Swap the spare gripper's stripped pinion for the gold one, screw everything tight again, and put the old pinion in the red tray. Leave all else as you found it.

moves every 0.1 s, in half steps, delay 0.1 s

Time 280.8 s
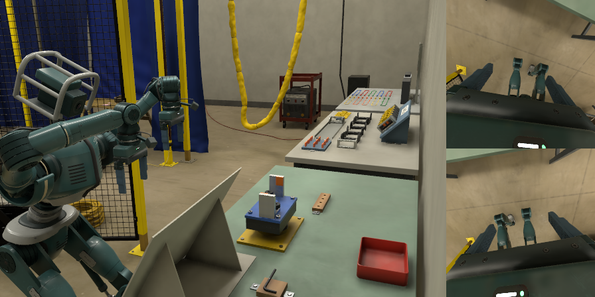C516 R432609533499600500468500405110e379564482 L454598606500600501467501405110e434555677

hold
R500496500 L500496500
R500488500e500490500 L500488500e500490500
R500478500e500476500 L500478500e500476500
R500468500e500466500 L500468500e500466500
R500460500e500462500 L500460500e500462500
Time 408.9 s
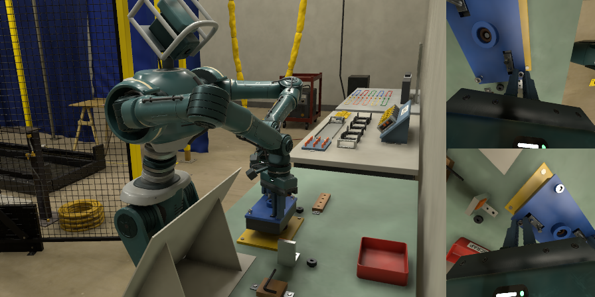C516 R538631521499600499438500579010e493540474 L534631566500600500423500564010e563553632

R500500500502382499500 L499500498498382501500
R500500500500382500500 L499500498498382501500
R500500500500382500500e499504498 L501500497498382501500
R500500500500382500500 L501500497498382501500
R500500500500382500500 L502500499500382500500
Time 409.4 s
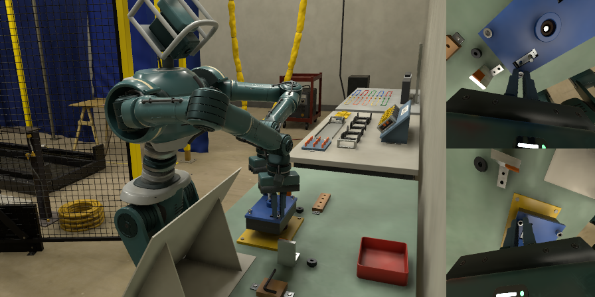C516 R538631521499600500402499479010e492541473 L534631566500600500409500459010e563557633

R500500500500384500500e500500500 L502500499500382500500
R500500500500384500500 L502500499498382501500
R500500500500382500500 L502500499499382498500e498516505
R500500500500382500500 L502500499499384498500
R500500500500382500500 L502500499500384500500
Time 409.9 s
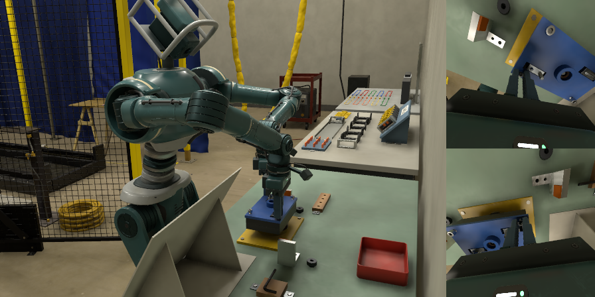C516 R538631521499600499475499403010e492542473 L534631566500600500496500400010e562563634

R500500500500390500500 L502500499500390500500e497516504
R500500500500432500500 L502502499500430500500
R500500500500476500500
L502502499499496498500
hold
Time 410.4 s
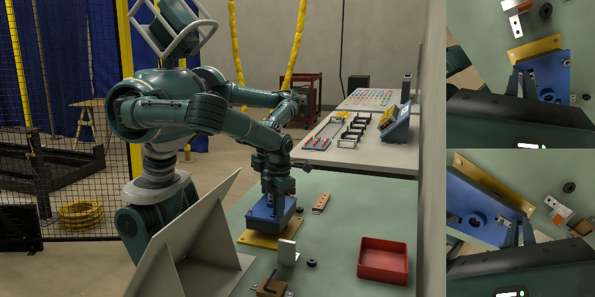C516 R538631521499600499537500407010e492543473 L534631566500600500556500417010e562566635

hold
R500500500500500500510 L502502499500502500510
R500500500500500500505 L502502499500502500505
hold
L498500501
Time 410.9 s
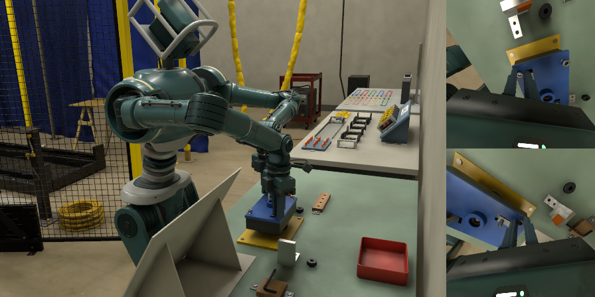C516 R538631521499600499537500407015e492543473 L535631565500600500557500418015e562566635

R500500500500508500500 L498500501500508500500
R500500500500548500500e501494502 L498500501500550500500
R500502500500594500500 L500500500500594500500
R500500500500614500500 L500500500500614500500e505476496
R500500500500616500500 L500500500500616500500
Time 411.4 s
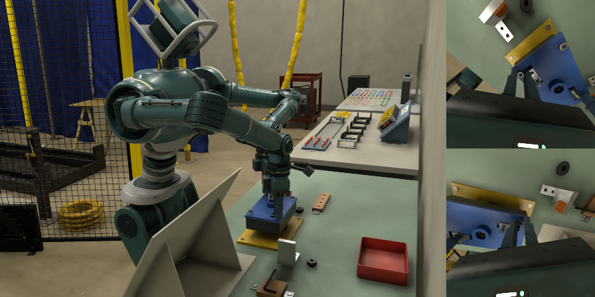C516 R538631521499600499491499400015e492543473 L534631566500600500513500401015e562565635

R502500499500618500500e501492502 L500500500500618500500
R500502500500618500500 L500500500500618500500
R500500500500618500500 L502500499500618500500
R500500500500618500500e501494502 L500500500500618500500e501482493
R500500500500618500500 L500500500500616500500
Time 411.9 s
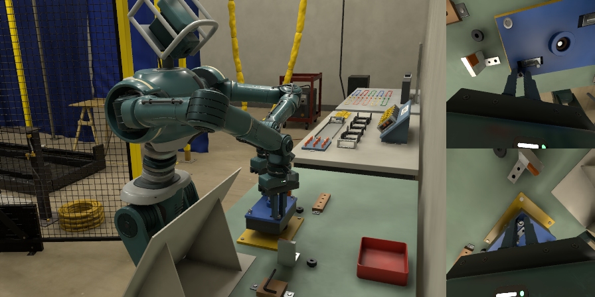C516 R538631521499600499407499463015e492542473 L534632566500600499417499445015e563560634

R500500500500618500500 L500500500500616500500
R500500500500618500500e501492502 L500500500502618499500e503482492
R500500500500616500500 L500500500499618498500
R500500500500616500500 L500500500500618500500e500480491
R498500501500618500500 L500500500500618500500
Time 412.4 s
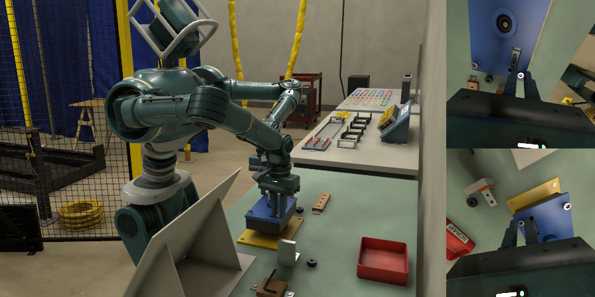C516 R538631521499600500425499567015e493540474 L534632566500600499413500550015e563555632

R500500500500618500500e503488505 L500500500500618500500
R500502500500618500500 L500500500500618500500
R500500500500618500500 L500500500500618500500e502486495
R500500500500618500500 L500500500500616500500
R500500500498618501500 L500500500499616498500e500482496
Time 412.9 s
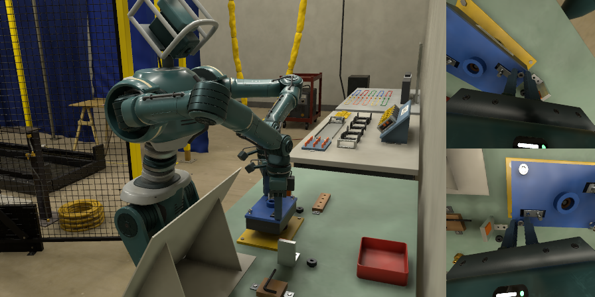C516 R538631521499600500527500596015e493538475 L534632566499600499506501600015e563551631

R500500500498618501500e504488509 L500500500499618498500
R500500500500616500500 L500500500500618500500
R500500500500616500500 L500500500502618499500
R500502500501618502500e504486509 L500500500500618500500
R500500500500610500485 L500500500500610500485
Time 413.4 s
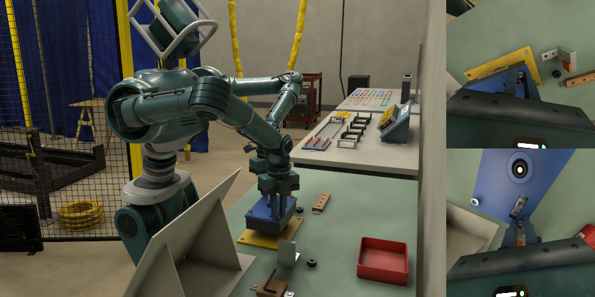C516 R538632521499600499598501519015e494535477 L534632566500600500592500539015e563548629

R500498500500568500500 L501500502500568500500e499488498
R500500500500524500500 L500500500500524500500
hold
R500500500500492500500 L500500500500490500500
R500500500500450500500 L500500500500450500500
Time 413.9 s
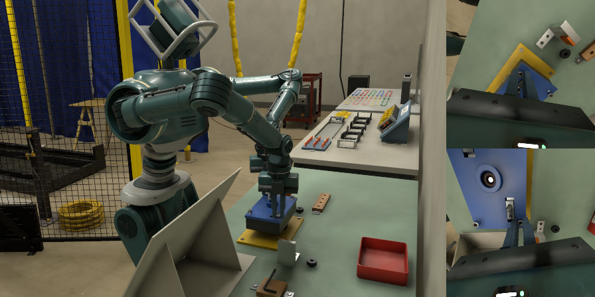C516 R538631521499600499598501478011e495533478 L534631565500600499600500499010e563546628

R500500500500406500500 L500500500500406500500
R500500500500388500500e499510494 L500500500500386500500
R500500500500384500500 L500500500500384500500
R500500500500382500500 L500500500500384500500
R500500500500382500500 L500500500500382500500
